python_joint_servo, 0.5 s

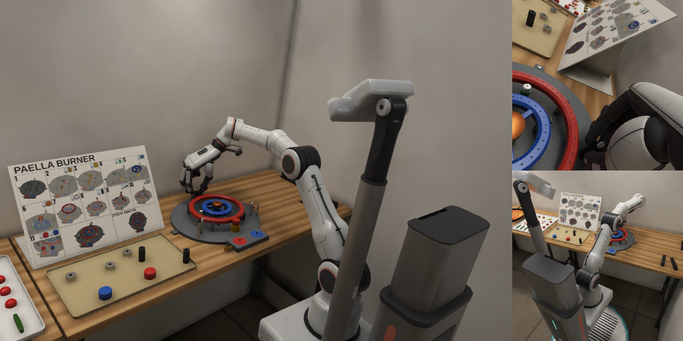R joints 3 40 58 11 92 -115, 739 112 57, 0 3 -100, 21 98 3, 8, tips 21 51 176, 33 80 178, 8 80 177, -15 61 80, -31 59 72. Torso joints 301. Base. Camera -480 796 760, 72 -57 -39, -58 -81 12
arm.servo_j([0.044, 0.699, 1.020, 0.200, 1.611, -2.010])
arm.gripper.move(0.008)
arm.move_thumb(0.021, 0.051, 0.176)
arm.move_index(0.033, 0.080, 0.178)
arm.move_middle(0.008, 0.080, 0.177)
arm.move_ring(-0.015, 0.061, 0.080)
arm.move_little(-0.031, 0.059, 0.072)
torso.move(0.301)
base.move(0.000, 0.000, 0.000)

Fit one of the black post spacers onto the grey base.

arm.servo_j([0.045, 0.698, 1.021, 0.201, 1.609, -2.011])
arm.gripper.move(0.011)
arm.move_thumb(0.021, 0.049, 0.177)
arm.move_index(0.033, 0.083, 0.178)
arm.move_middle(0.008, 0.082, 0.178)
arm.move_ring(-0.015, 0.062, 0.079)
